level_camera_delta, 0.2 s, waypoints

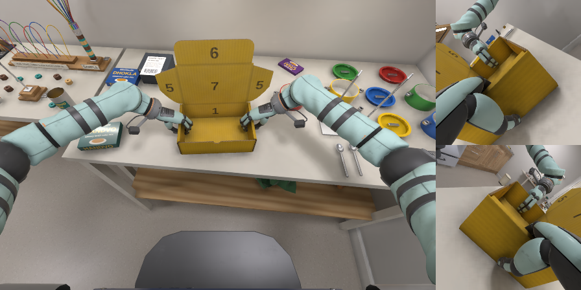R 117 527 391, -14 99 0, -99 -14 1, 11, tips 12 35 103, 17 58 104, 4 59 105. L -124 529 378, 14 99 1, -99 14 -10, 11, tips 13 -31 103, 17 -53 104, 3 -55 104. Base. Head 0 52. Camera 550, 0 85 53, 100 0 0

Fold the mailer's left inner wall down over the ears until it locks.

R500472500500500498519t500484501i500508501m500507501 L501471500500500502516t500511501i500491501m500493501 B500500500
